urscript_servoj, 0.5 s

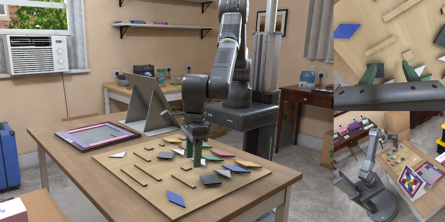R joints -34 62 61 0 58 57, 622 296 70, -1 -1 -100, -40 -92 1, 60. Torso joints 534. Base. Camera 1174 888 428, -59 -77 -25, -80 60 0
servoj([-0.5889, 1.0778, 1.0638, -0.0024, 1.0055, 0.9967])
rq_move(115)
set_torso([0.534])
set_base([0.000, 0.000, 0.0000])

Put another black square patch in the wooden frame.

servoj([-0.6791, 1.1379, 0.9963, 0.0029, 1.0130, 1.1395])
set_base([0.000, 0.000, -0.0004])
